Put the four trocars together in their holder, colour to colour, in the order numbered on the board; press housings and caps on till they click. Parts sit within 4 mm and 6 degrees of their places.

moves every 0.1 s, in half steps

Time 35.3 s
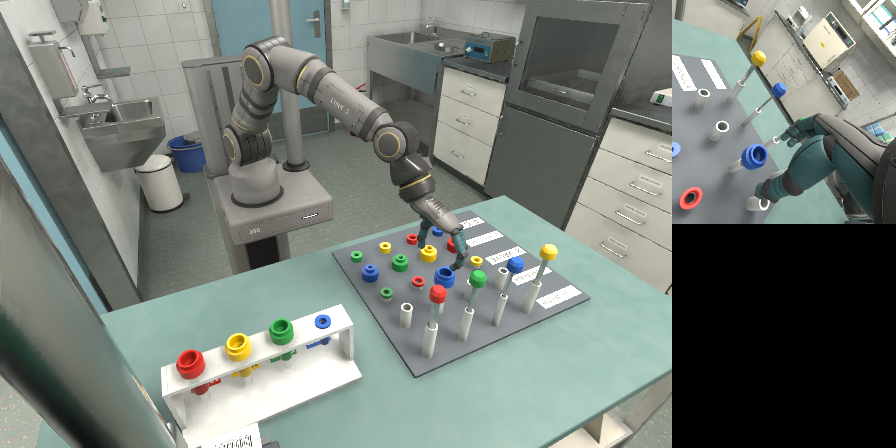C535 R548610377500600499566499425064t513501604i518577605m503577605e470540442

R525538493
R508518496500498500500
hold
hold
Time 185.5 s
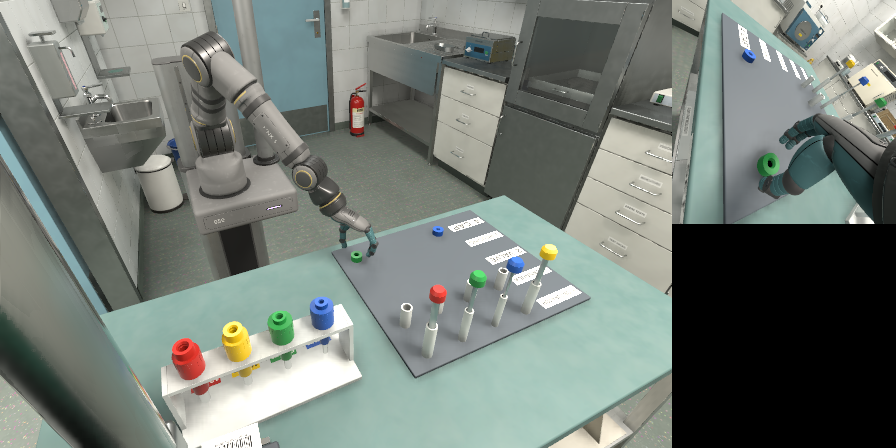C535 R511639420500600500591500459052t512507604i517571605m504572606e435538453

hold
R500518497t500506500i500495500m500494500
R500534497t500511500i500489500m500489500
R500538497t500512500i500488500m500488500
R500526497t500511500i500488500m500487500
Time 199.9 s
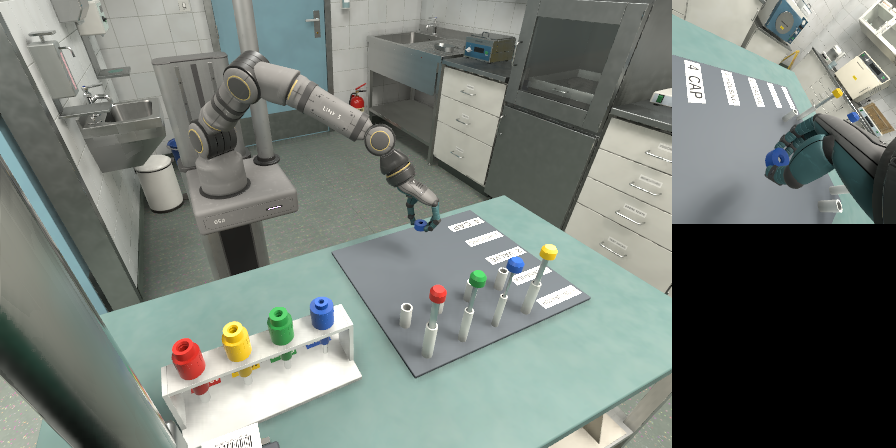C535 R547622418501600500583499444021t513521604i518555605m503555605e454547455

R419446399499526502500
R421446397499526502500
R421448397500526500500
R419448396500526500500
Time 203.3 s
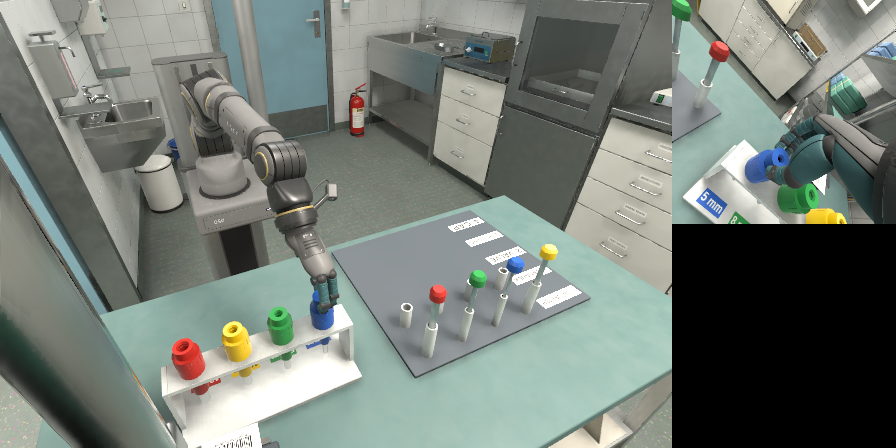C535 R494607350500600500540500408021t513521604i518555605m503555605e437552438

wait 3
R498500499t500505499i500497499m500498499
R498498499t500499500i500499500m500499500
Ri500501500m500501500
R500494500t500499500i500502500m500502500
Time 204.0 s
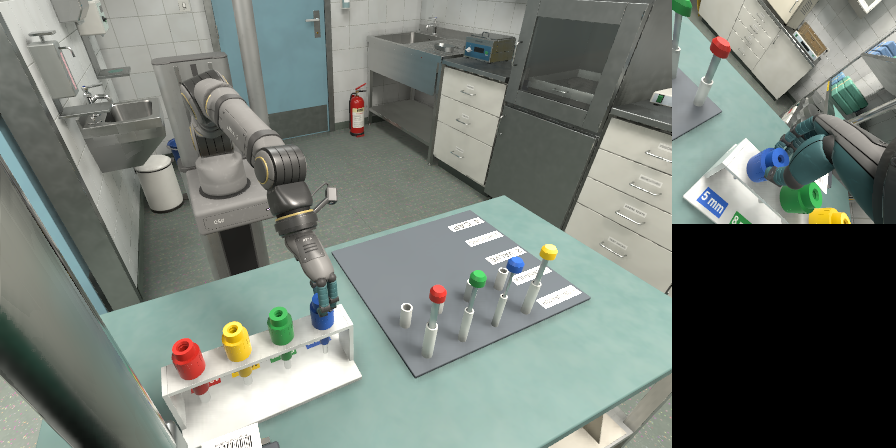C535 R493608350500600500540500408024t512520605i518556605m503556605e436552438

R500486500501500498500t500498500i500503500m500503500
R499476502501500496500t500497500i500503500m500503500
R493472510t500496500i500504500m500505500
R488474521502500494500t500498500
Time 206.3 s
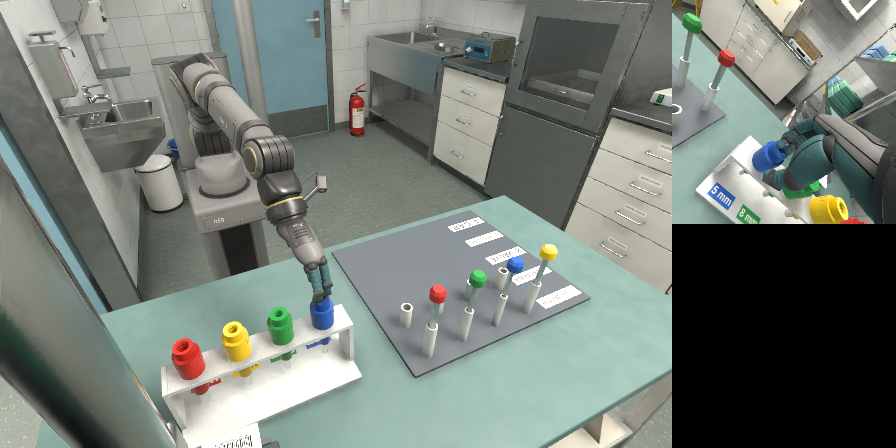C535 R491606355506600498540496408032t512516604i518560604m503561604e432546442

R499528502i499504502
R499508502m502503504
R499498502i499504502m502503504
R500498500i499504501m502503503
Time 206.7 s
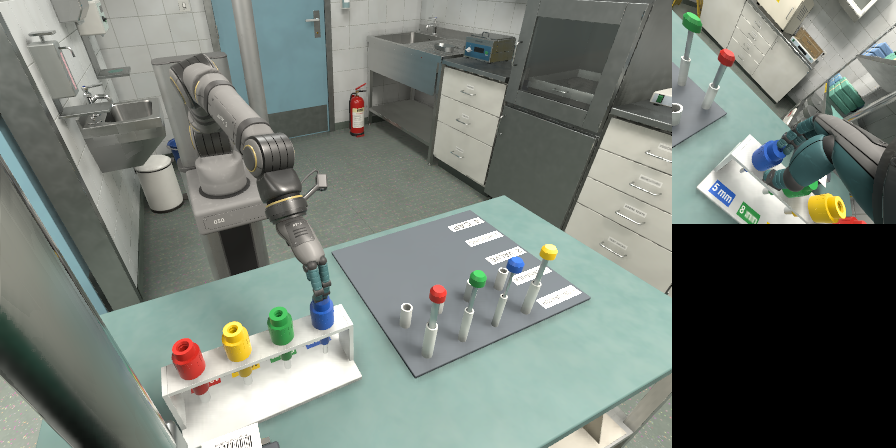C535 R491605355505600500540498408034t512516604i517564606m504561606e432546442

hold
Ri501499499
Ri501498499m500503501
R500504500
R500502500t500499500i500501500m500505500
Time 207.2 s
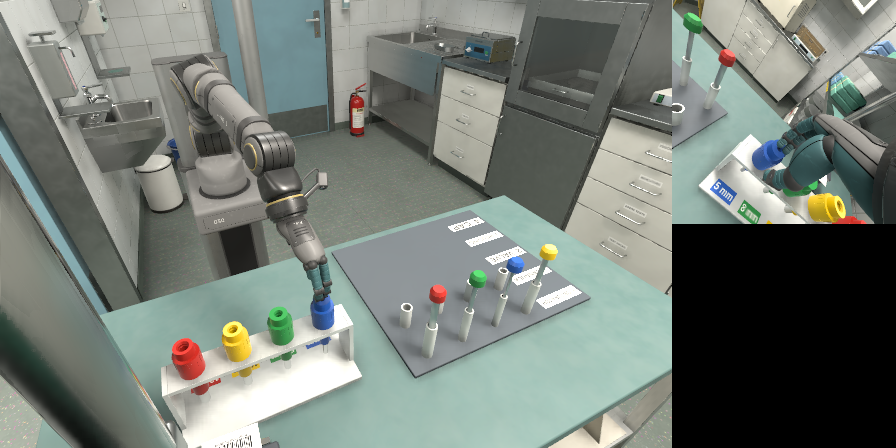C535 R491605356504600501540500408034t512516604i518563606m504562607e432546441

R500500500t500493500i500507500m500511500
R500494500t500489500i500511500m500517499
R498486499498500499500m499517499
R495478497494500498500m499508499
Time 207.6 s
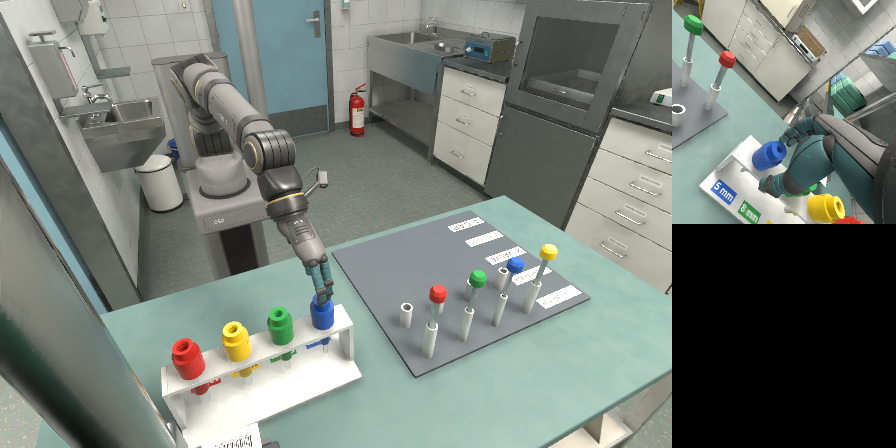C535 R491603356504600501540499408057t512507605i518573606m504579606e432546442

R488472496485502497500m499498499
R480472493476502495500m500494500
R475476490472502495500m500495500
R476484488473502496500
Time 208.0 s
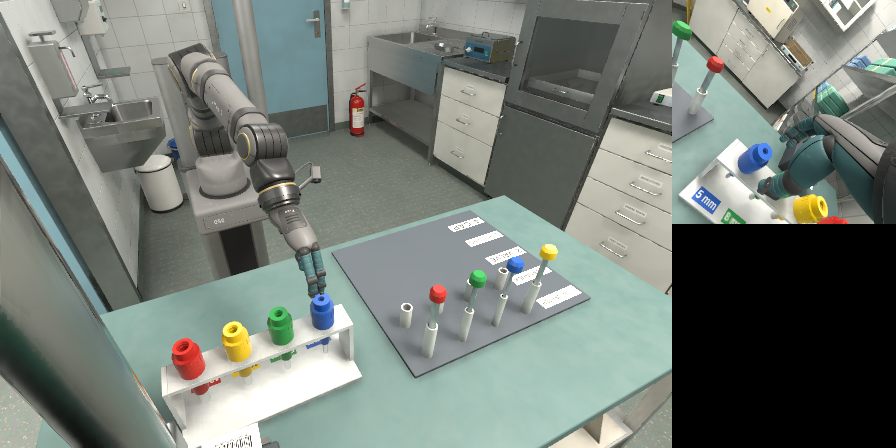C535 R488599354507599488538487409057t512505604i518574606m503575605e430542446

R483492490482502497500
hold
R497498498
hold
hold
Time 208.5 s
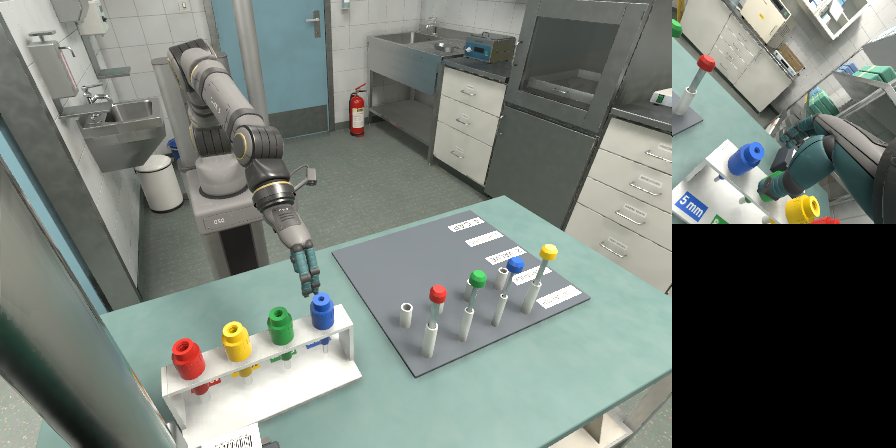C535 R487598353508598483538481409057t512505604i518574606m503574605e430540448

B501503500
B505512500
R500500500 B511525500
B517538500
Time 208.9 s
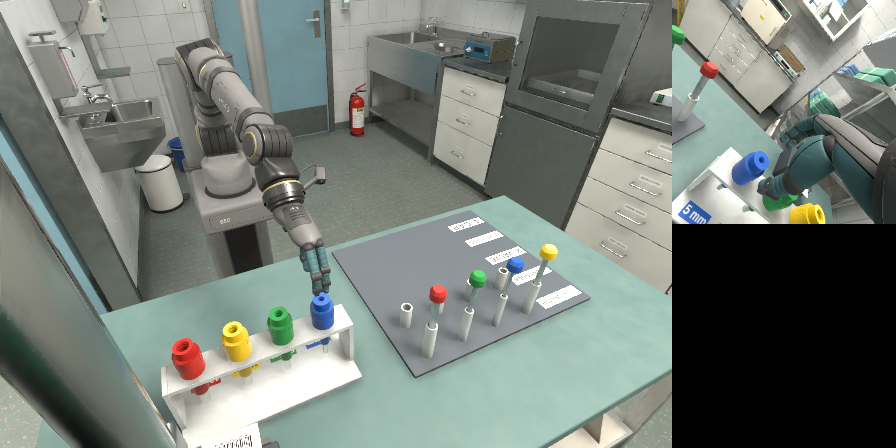C535 R493598353508598483538481409057t512505604i518574606m503574605e434540448

B522549500
B525556500
B526559500
B526558500
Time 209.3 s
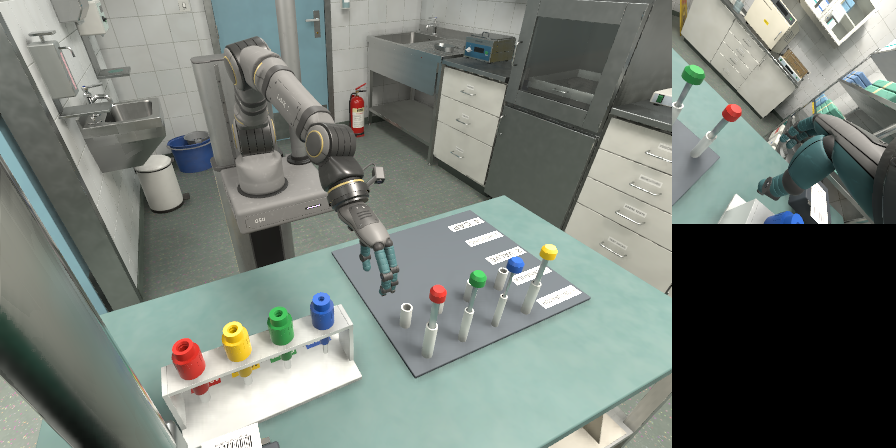C535 R518598353507598483538481409057t512505604i518574606m503574605e458540448

B524554500
B521547500
B516537500
B511525500
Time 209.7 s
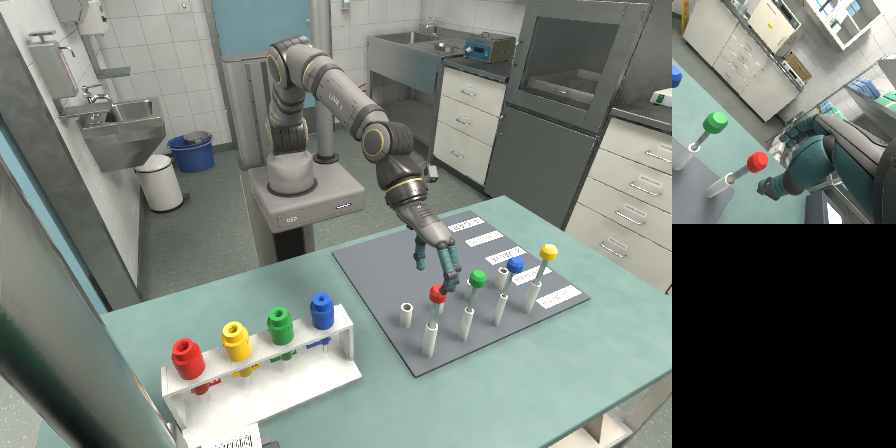C535 R539599352507598483538481409057t512505604i518574606m503574605e479540448

hold
hold
hold
hold
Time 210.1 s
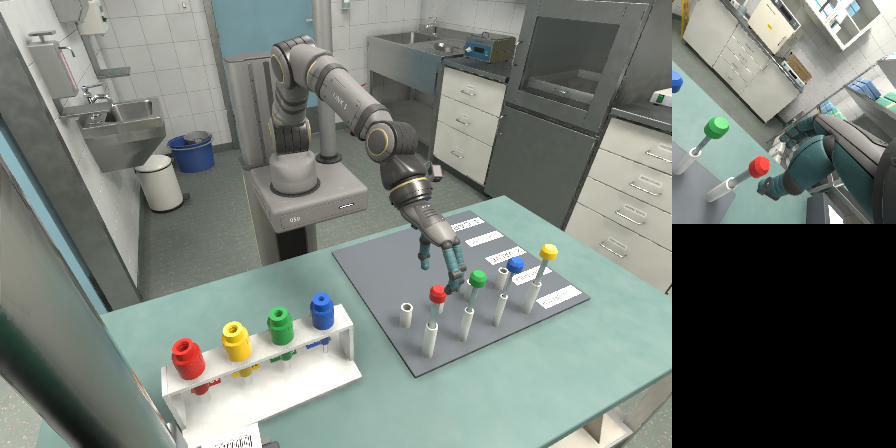C535 R539598352508598483538481409057t512505604i518574606m503574605e482540447

hold
hold
hold
R500508497t500503500i500498500m500497500
R503520495t500508500i500493500m500492500
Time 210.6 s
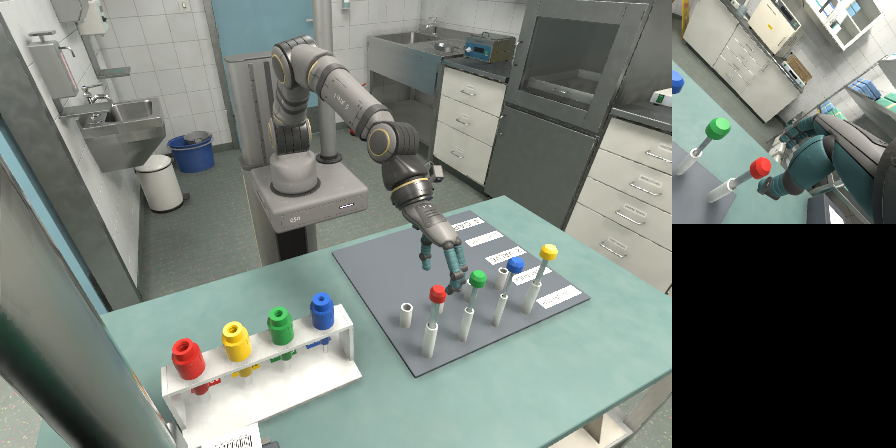C535 R539599352507598483538481409054t512506605i518573606m503573605e482540447

R503538495t500512500i500489500m500488500
R502550497t500511500i500489500m500488500
R500546500t500510500i500488500m500488500
R498534499t500510500i500488500m500489500
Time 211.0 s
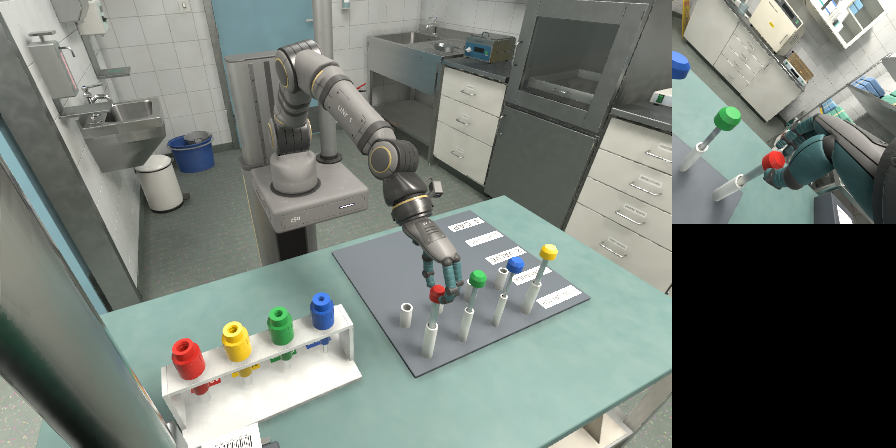C535 R540606352507598483538481409027t512519605i518558606m503558606e484541446

Rt500509500i500493500m500494500
Rt500499500
Rt501503499i500496499m500498499
Rt501508498i499494498m500497498
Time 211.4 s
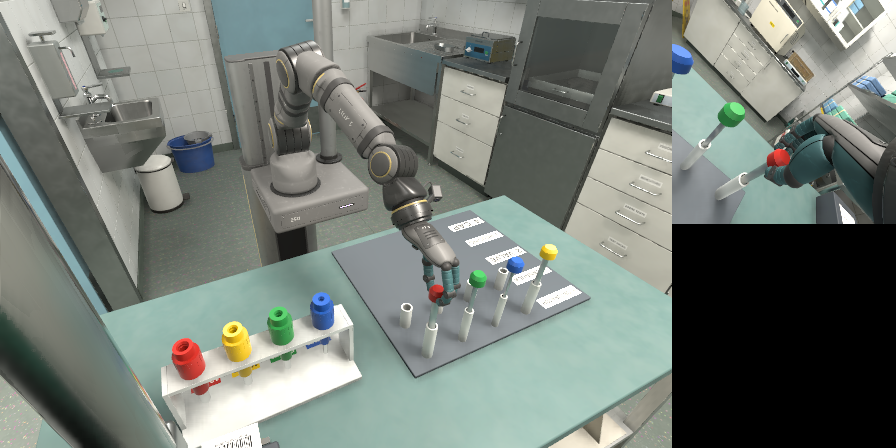C535 R540608352507598483538481409021t513521605i518554606m503555605e484542446

Rt501512497i499493498m500497498
Rt501511497
Rt501512497i500492498m500495499
R498500499
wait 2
R498480499
R498454499
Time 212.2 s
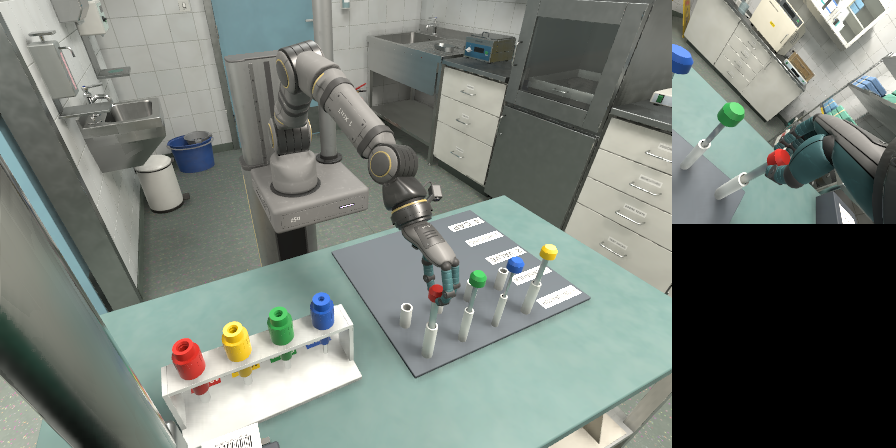C535 R540607352507598483538481409020t513522604i518553606m503554606e484542446

R498418499
R497394500
R490376498500502500500
R476372495500504500500
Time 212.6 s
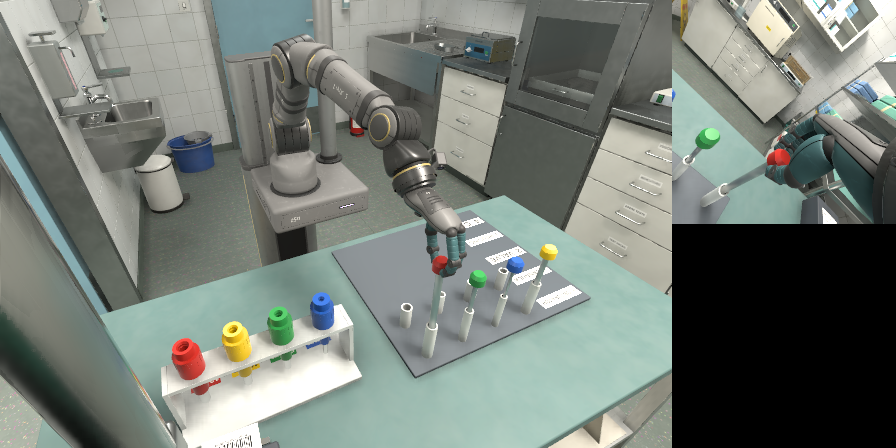C535 R539590352507598483537481409020t513522604i518553606m503554606e482539448

R446386489500510500500
R416406484500516500500
R390426479500522500500
R377440477500524500500
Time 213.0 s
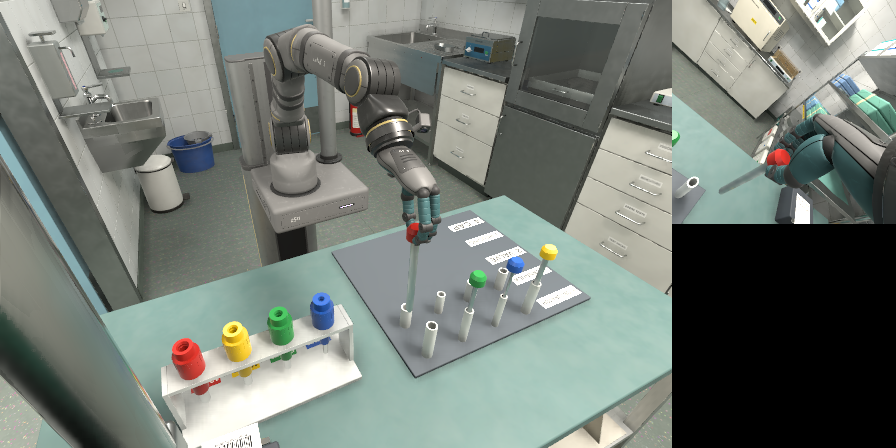C535 R525574349506598482529481406020t513522604i518553606m503554606e478537451

R371450475500526500500
R368456475500526500500
R368458475500528500500
R368460475500528500500
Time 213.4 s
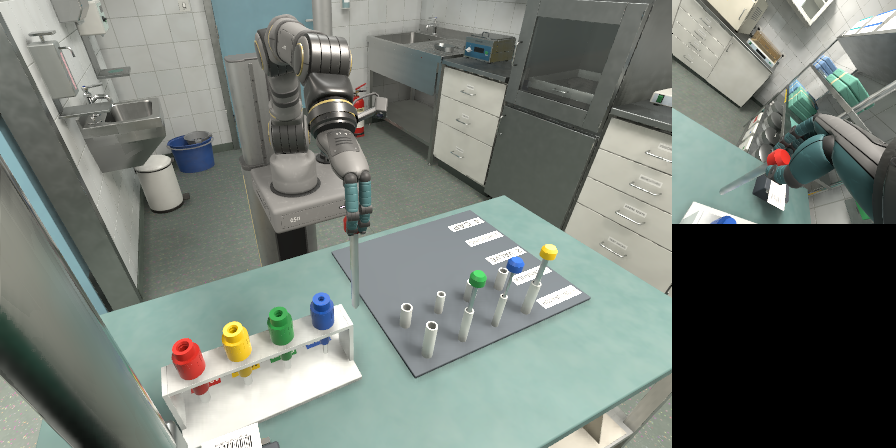C535 R504567345503598481514481403020t513522604i518553606m503554606e473535453

R370460477500528500500
R367462477500528500500t500511497m501495498
R369464478500528500500
R366468479499528502500
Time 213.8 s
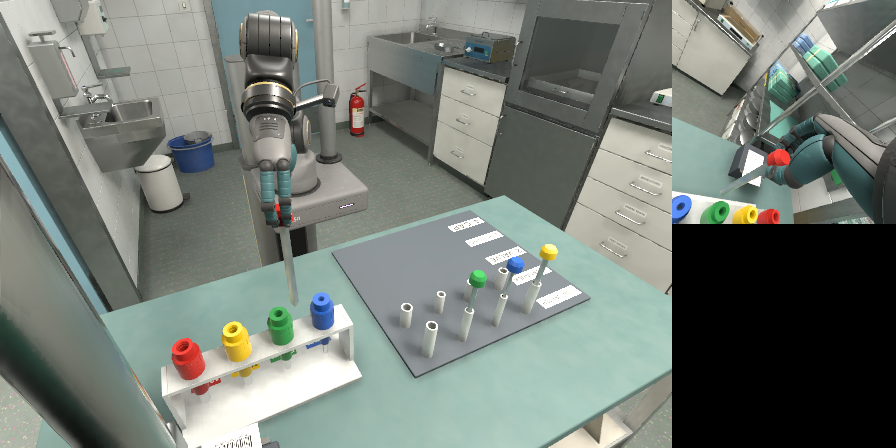C535 R482560341500598481498481402020t512521604i518553606m504554605e469535452

R367476477499528502500
R364488478502528501500
R371506478500526500500
R382524480500524500500
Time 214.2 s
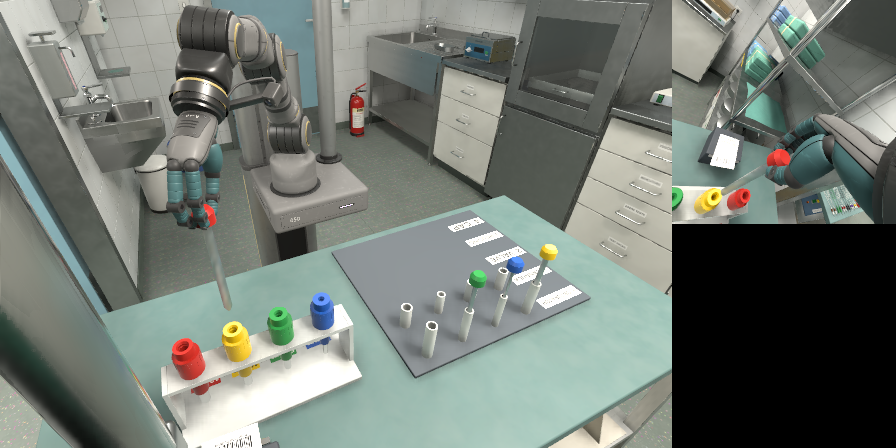C535 R460559338497598482483481403020t512521604i518553606m504554605e465538448

R413538485499518502500
R443544491499512502500
R473534496
hold
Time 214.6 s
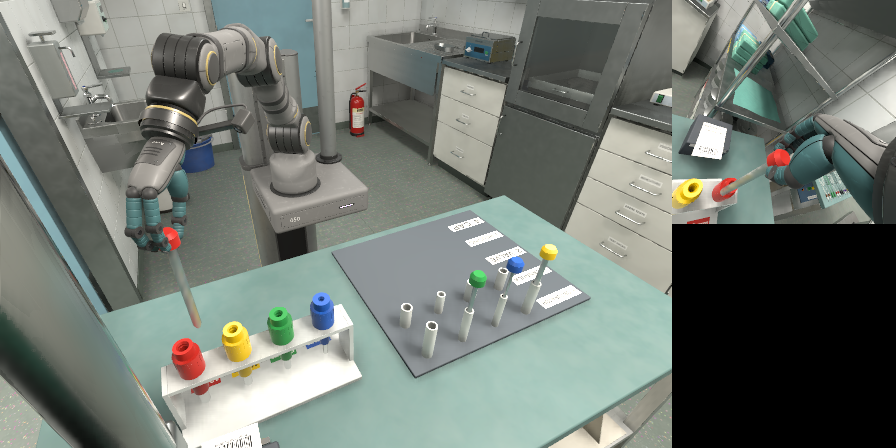C535 R450565336496598481477481405020t512521604i518553606m504554605e462539447

hold
R500500500
hold
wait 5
R488500482
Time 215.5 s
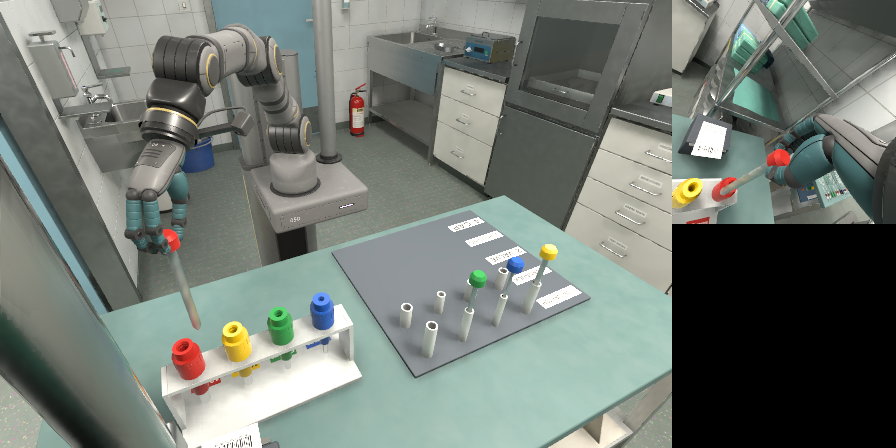C535 R450566336495598481477481405020t512521604i518553606m504554605e462539447

R475500466
R472504460
R478508469
R489510485
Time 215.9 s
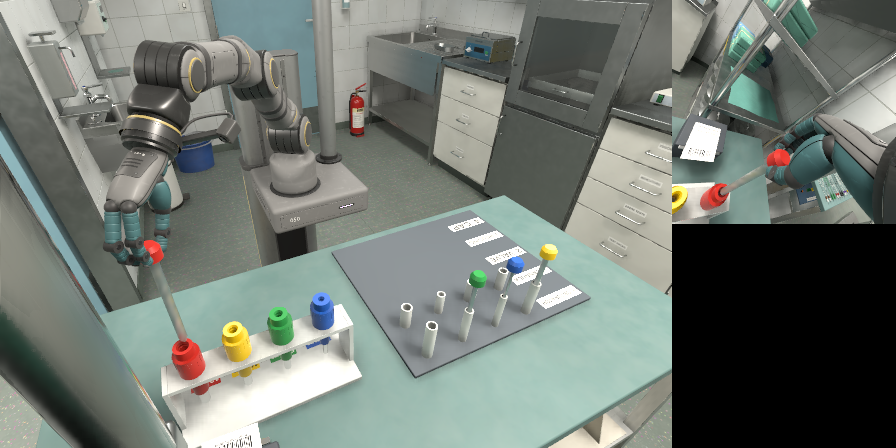C535 R446566331496598482477481405020t512521604i518553606m504554605e460544441

R496516495
R498520499
R500530500t502512497
R500546497503500500500
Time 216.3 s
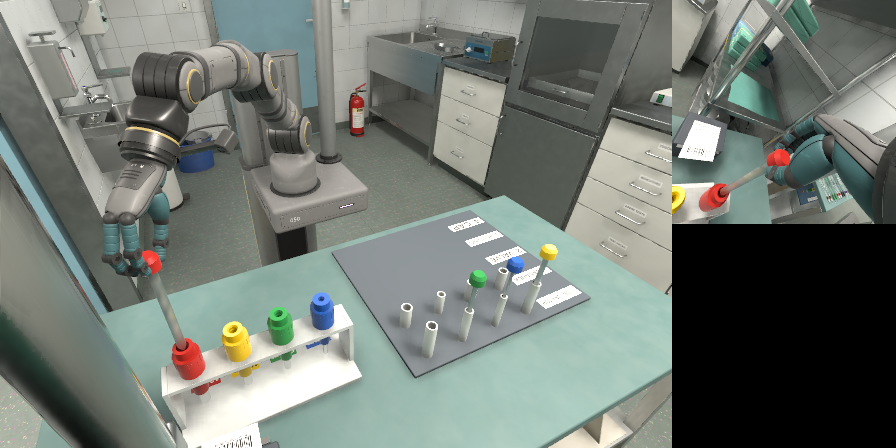C535 R446570330495598481477481405020t512521604i518553606m504554605e460544441

R500566493506500499500e492508494
R500592493e491506496
R499612494
R500624500
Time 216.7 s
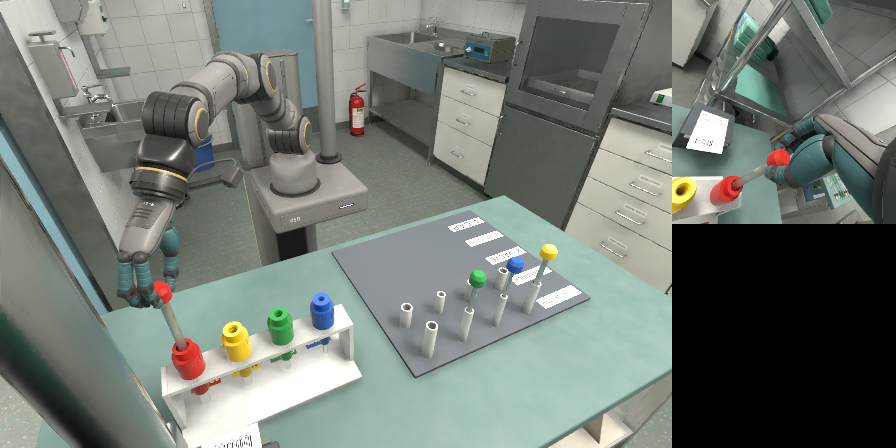C535 R445583329496599484476483404020t513521604i518553606m504554605e459545440

R502626501
R502610501
R500586500
R499552502
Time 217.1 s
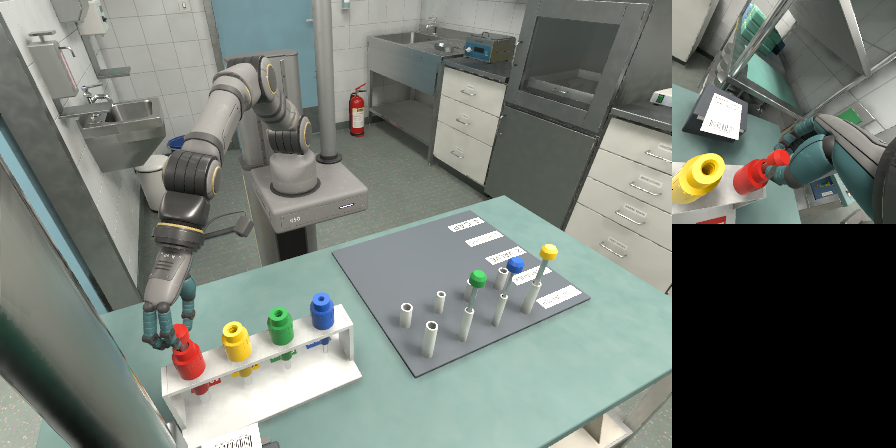C535 R446602329496599484477483404020t513521604i518553606m504554605e459546439

R500524500
hold
hold
R500498500t501509498i499495498m500497499
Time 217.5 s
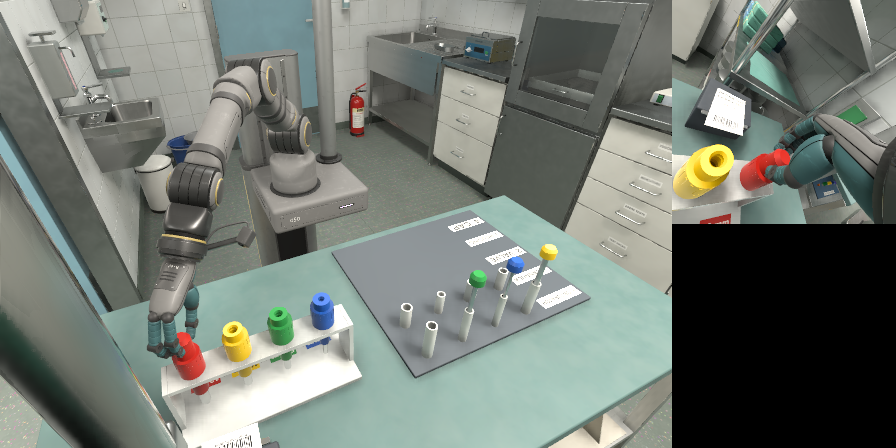C535 R446605329496599484477483404020t513521604i518553606m504554605e459547439

R500494500t500503500i500498500m500499500
R500482500t500499500i500501500m500501500
R503468500t500499500i500501500m500501500
R515454503500498500500t500499500i500502500m500502500
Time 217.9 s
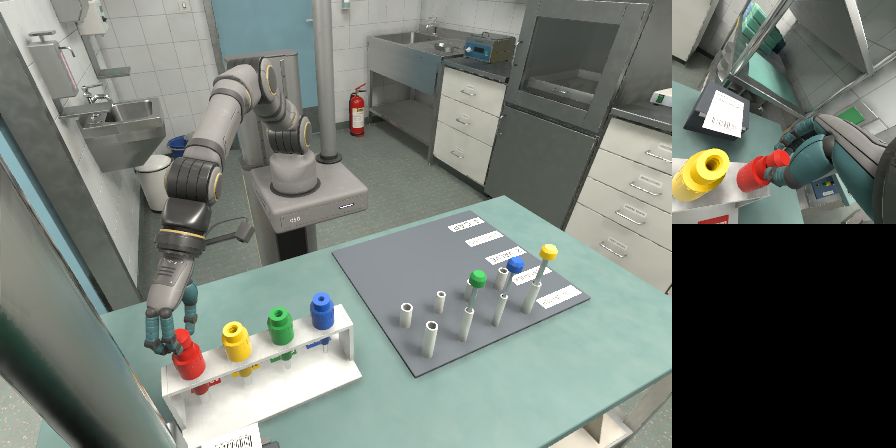C535 R446602329496599484477483404023t512519605i518554606m503555606e459546439

R533448509502494501500t500498500i500502500m500503500
R568456518500488500500t500495500i500507500m500506500
R601468530500482500500t500490500i500512500m500511500
R624482536500478500500t500489500i500514500m500512500
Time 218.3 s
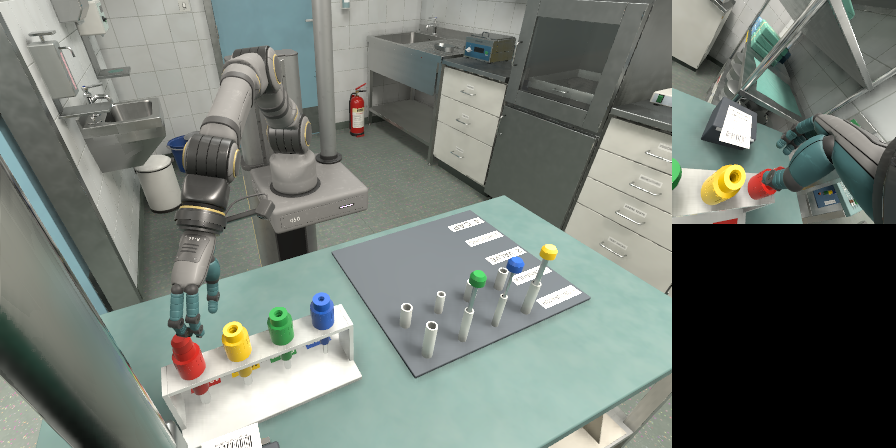C535 R457595333497599483483483403039t512513605i518564606m503564606e462542443

R633486540500474500500t500493500
R636490540500474500500
R636490540500472500500
R636490540500472500500
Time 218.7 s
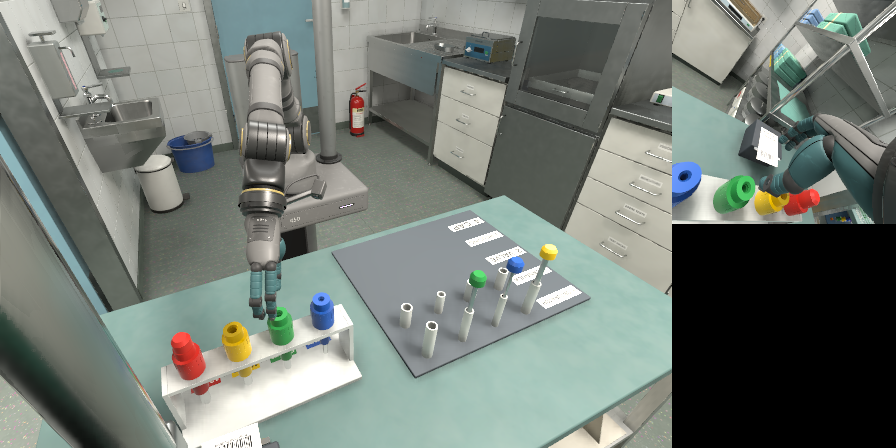C535 R480594339499598483498483402050t512508605i518571606m503570606e468537449

R634490539500472500500
R634490539498472499500
R634490539498472499500
R634490539498472499500
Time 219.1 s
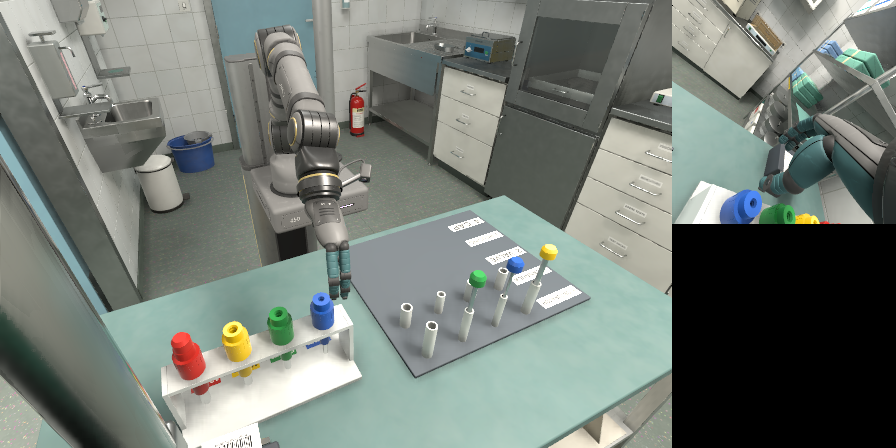C535 R503592346502598482514482403050t512508605i518571606m503570606e473535453

R634490539500472500500
R634490539501472498500
R634492539500472497500e521504495
R633494540498472499500
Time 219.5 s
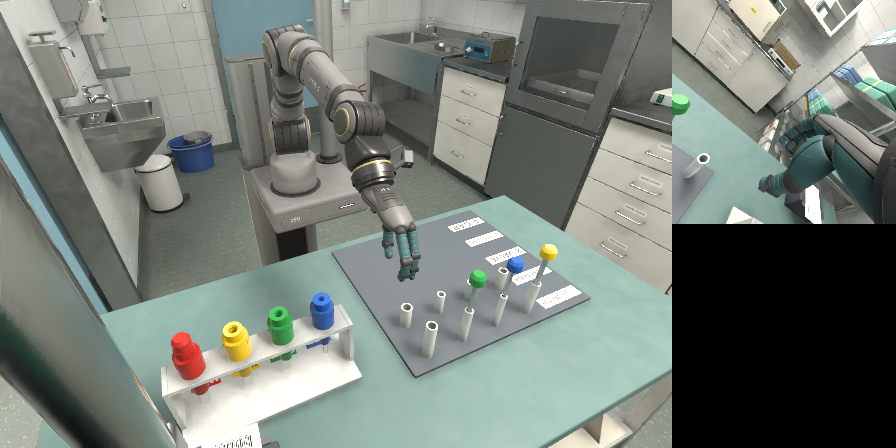C535 R525591352505598482530481406050t512508605i518571606m503570606e477535453

R632494542497472498500
R634496543498472499500
R634498543498472499500
R634498543498472499500
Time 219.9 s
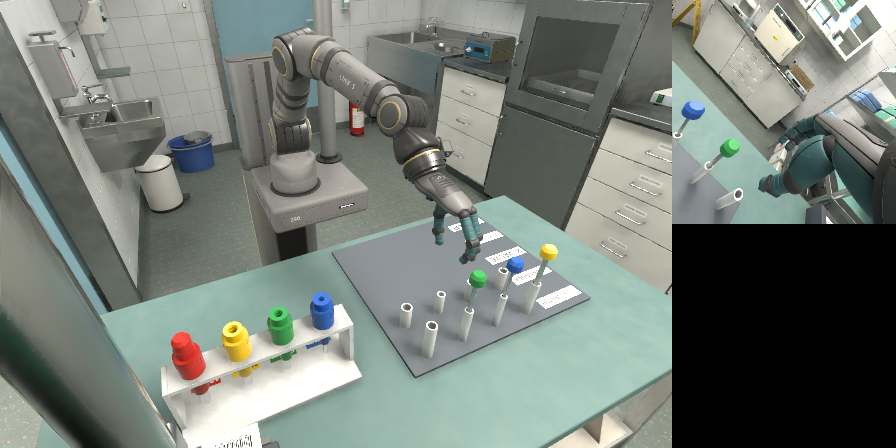C535 R548590359508598482544480412050t512508605i518571606m503570606e482537452

R633500545500474497500
R633500545500474497500
R633500545500474497500
R631506543498476499500
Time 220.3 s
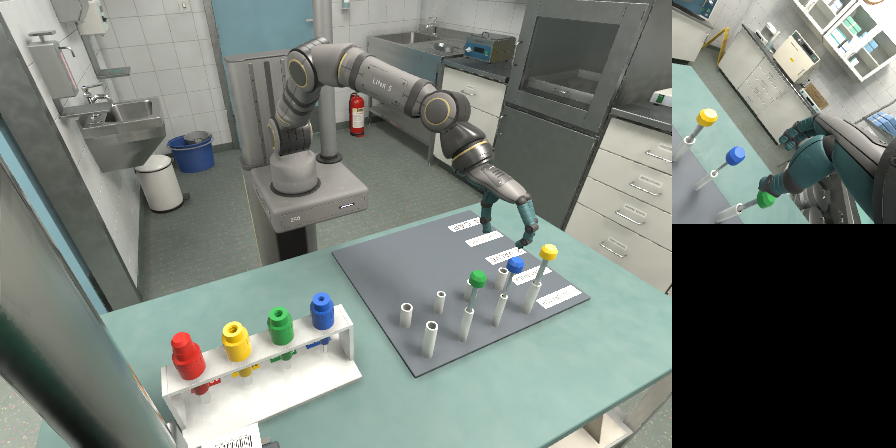C535 R570590367512598484557480420050t512508605i518571606m503570606e490541449

R629512542498476499500
R622526542498478499500
R611536537498480499500
R582546529500486497500
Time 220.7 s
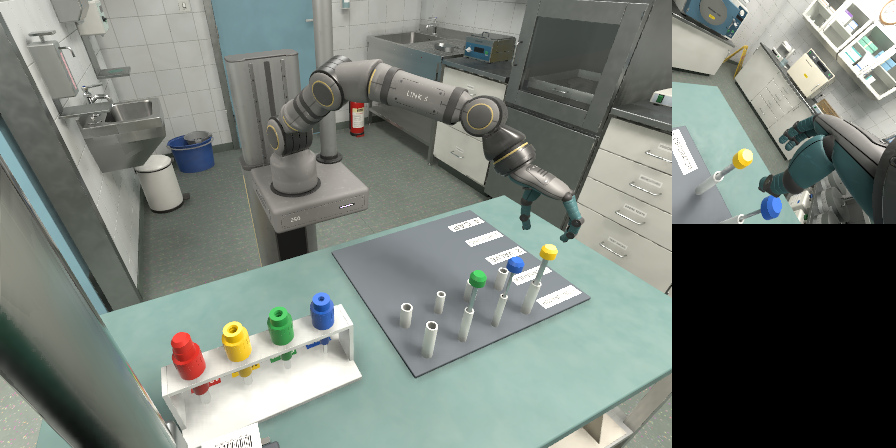C535 R591594374514598485566479428050t512508605i518571606m503570606e501550446

R552548517
R521536508500496497500
hold
R500504500
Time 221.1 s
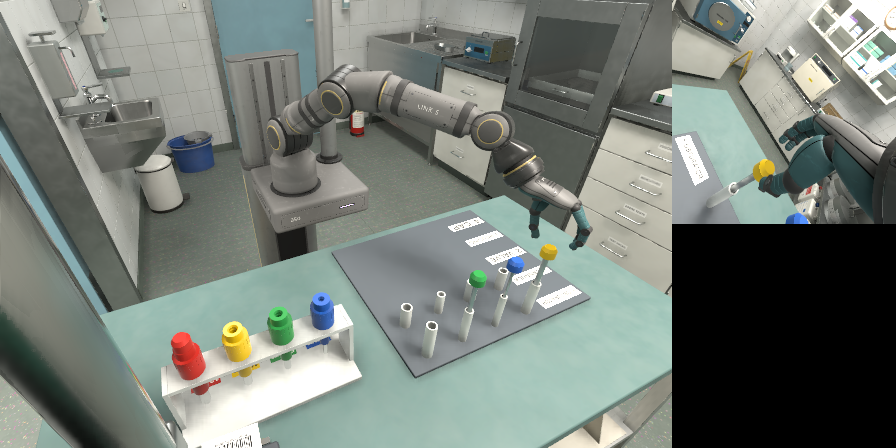C535 R596600375515598485568478430050t512508605i518571606m503570606e505554445

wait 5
R497498498
R495498497
hold
R496498499
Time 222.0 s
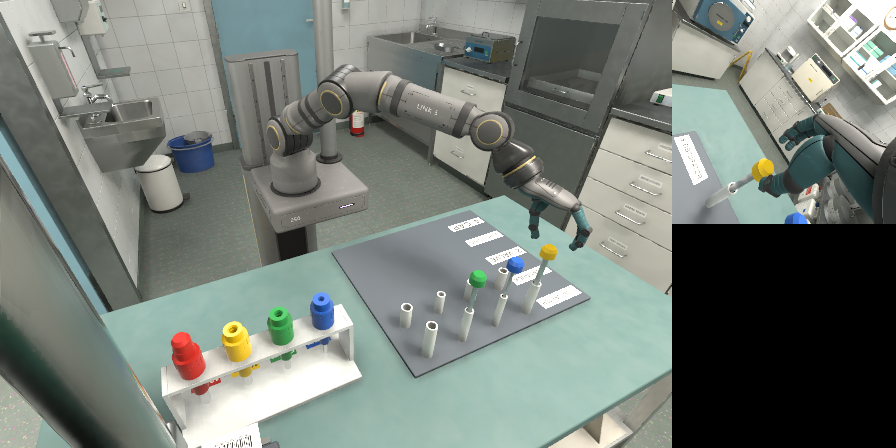C535 R595600375515598485568478430050t512508605i518571606m503570606e505554445

hold
hold
hold
R498524499t500505500i500496500m500494500
R497548500t500511500i500491500m500488500
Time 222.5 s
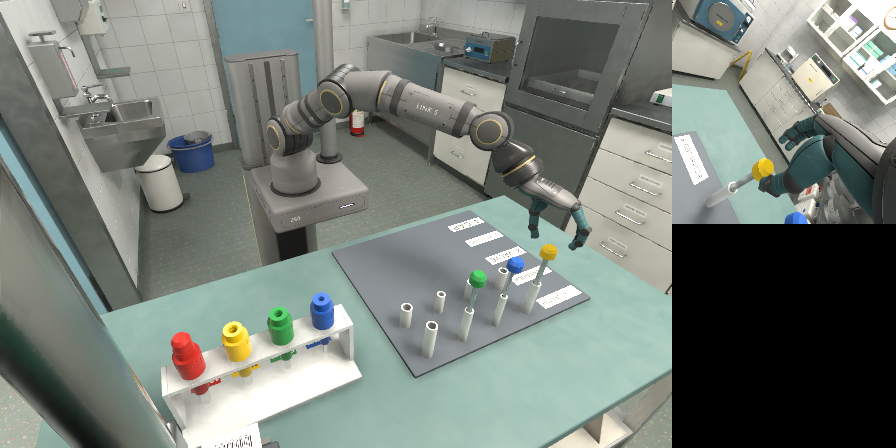C535 R595601375516598485568478430049t512509605i518570606m503569606e505554445

R497552500t500511500i500490500m500487500
R497536500t500511499i500488499m500487499
Rt500511499i500492499m500494499
Rt500504500i500493500m500495500
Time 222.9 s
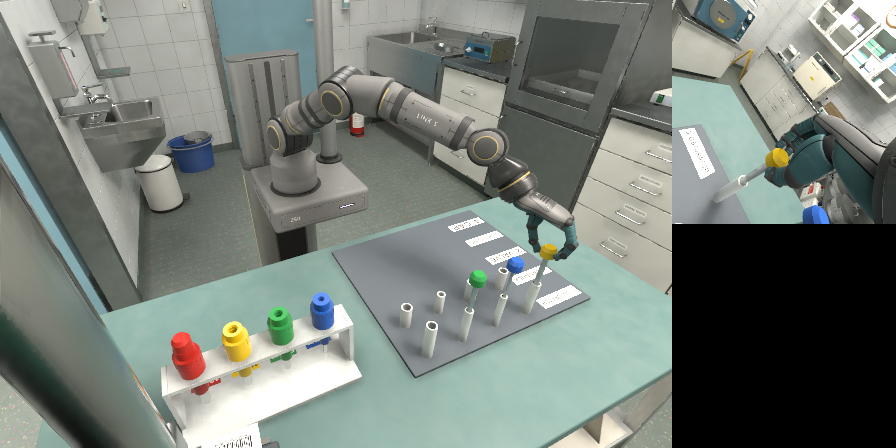C535 R595608375516598485568478430022t512521604i518557605m503555605e505555445

Rt500497500i500495500m500499500
R498502499t501502499i499498499m500498499
Rt501508498i499498499m500498499
Rt501509498
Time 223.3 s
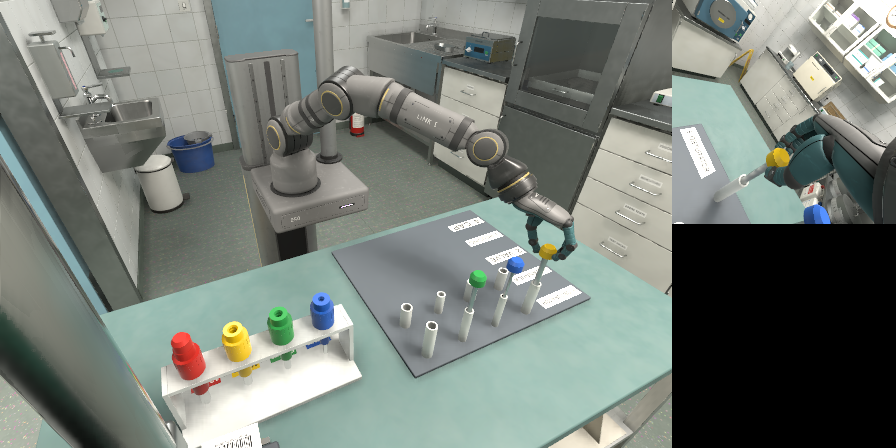C535 R595608375516598485568478430021t513521604i518555605m503554605e505555445

R498488499i500496499m500497499
R498466499
R498432499
R498398499t500507499
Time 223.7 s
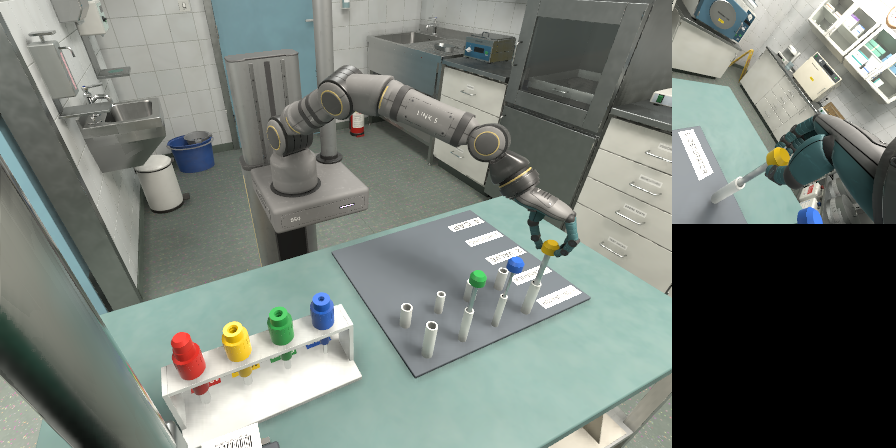C535 R595604375515598485568478430021t513522604i518555605m503554605e505554445

R490376500
R476366503500502500500
R448376508500506500500
R415396513500510500500t500509498i500495499m501496499e433428529
